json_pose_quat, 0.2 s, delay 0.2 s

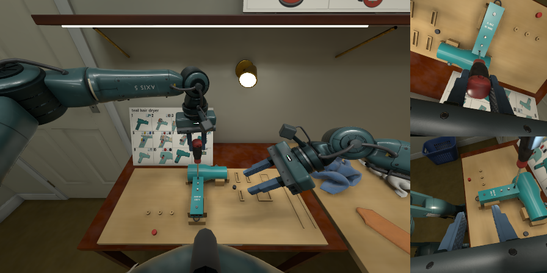R 326 -119 979, 1 77 -64, 100 0 0, 42. L 455 27 983, 0 0 -100, -14 99 0, 31. Base. Head 0 38. Camera 115 0 1290, 79 0 -61, 0 -100 0
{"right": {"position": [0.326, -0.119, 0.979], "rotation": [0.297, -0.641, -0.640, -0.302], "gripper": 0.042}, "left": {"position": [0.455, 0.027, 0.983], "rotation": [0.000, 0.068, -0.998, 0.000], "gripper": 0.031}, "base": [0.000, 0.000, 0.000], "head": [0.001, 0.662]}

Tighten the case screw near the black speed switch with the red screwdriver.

{"right": {"position": [0.326, -0.119, 0.978]}, "left": {"position": [0.453, 0.027, 0.981], "rotation": [0.000, -0.391, -0.920, 0.004], "gripper": 0.000}}
